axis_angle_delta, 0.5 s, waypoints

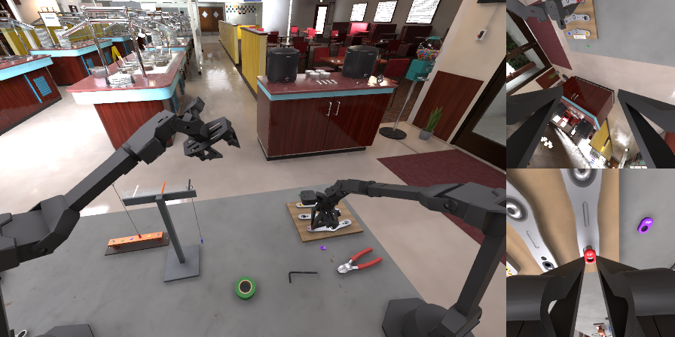R 418 -268 44, 1 34 -94, -100 4 1, 13. L 462 31 363, 49 -56 -67, 16 81 -56, 66. Camera -73 -6 684, 80 -6 -59, -7 -100 0

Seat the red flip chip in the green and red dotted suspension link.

right position: 0.0 0.0 -0.4; rotation: -0.27 0.53 -0.80 0.4; gripper: 0.3
left position: 0.0 0.0 0.0; rotation: 0.72 0.70 -0.03 0.4
